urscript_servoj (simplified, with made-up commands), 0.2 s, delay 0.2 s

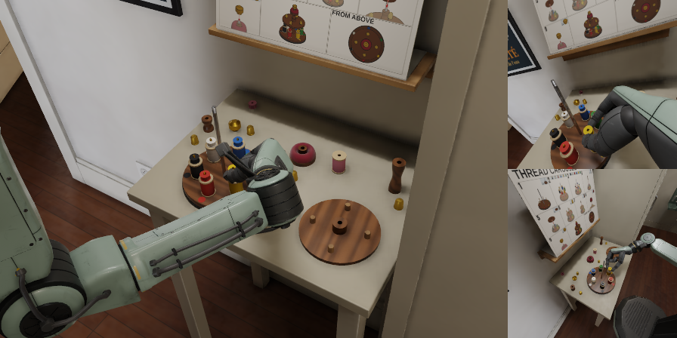R joints 12 -10 99 55 -71 -14, 464 138 89, -15 74 -65, 98 17 -4, 6, tips 20 37 149, 21 73 150, 8 53 79, -14 50 72. Torso joints 787. Camera 41 -454 800, 44 56 -70, 73 -67 -8
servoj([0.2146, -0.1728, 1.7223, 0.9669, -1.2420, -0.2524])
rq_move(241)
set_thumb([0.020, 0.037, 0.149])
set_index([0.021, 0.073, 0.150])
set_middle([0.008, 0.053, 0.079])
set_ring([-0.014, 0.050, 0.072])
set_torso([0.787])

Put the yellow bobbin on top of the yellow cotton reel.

servoj([0.2145, -0.1710, 1.7052, 0.9706, -1.2328, -0.2657])
rq_move(255)
set_thumb([0.020, 0.043, 0.148])
set_index([0.022, 0.067, 0.149])
set_middle([0.008, 0.053, 0.080])
